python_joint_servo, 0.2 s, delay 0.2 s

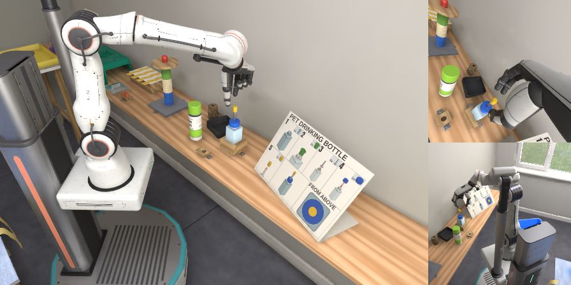R joints -8 -1 104 20 78 -103, 509 218 280, -1 8 -100, 25 96 8, 54, tips 21 29 176, 34 104 178, 9 104 178, -14 57 94, -31 55 84. Torso joints 361. Base. Camera 467 -821 838, -2 80 -60, 100 2 0
arm.servo_j([-0.141, -0.016, 1.822, 0.356, 1.365, -1.801])
arm.gripper.move(0.054)
arm.move_thumb(0.021, 0.029, 0.176)
arm.move_index(0.034, 0.104, 0.178)
arm.move_middle(0.009, 0.104, 0.178)
arm.move_ring(-0.014, 0.057, 0.094)
arm.move_little(-0.031, 0.055, 0.084)
torso.move(0.361)
base.move(0.000, 0.000, 0.000)

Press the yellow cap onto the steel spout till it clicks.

arm.servo_j([-0.040, -0.162, 1.919, 0.294, 1.503, -1.889])
arm.gripper.move(0.060)
arm.move_thumb(0.021, 0.026, 0.176)
arm.move_index(0.034, 0.107, 0.178)
arm.move_middle(0.009, 0.107, 0.178)
arm.move_little(-0.030, 0.055, 0.084)
